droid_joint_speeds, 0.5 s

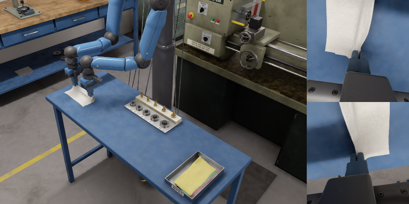R joints -11 7 92 0 -98 -89, 505 -137 47, 0 0 -100, 98 18 0, 2. L joints -28 9 90 -1 -97 -52, 476 22 47, 0 0 -100, -98 -18 0, 2. Torso joints 795. Base. Camera 1084 1490 1141, -48 -65 -59, -81 58 3

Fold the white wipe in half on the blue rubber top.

[0.00, -0.06, -0.03, 0.00, 0.09, 0.00, 1.00, -0.04, -0.05, -0.04, 0.00, 0.09, 0.04, 1.00, 0.000, 0.000, 0.000, 0.000]
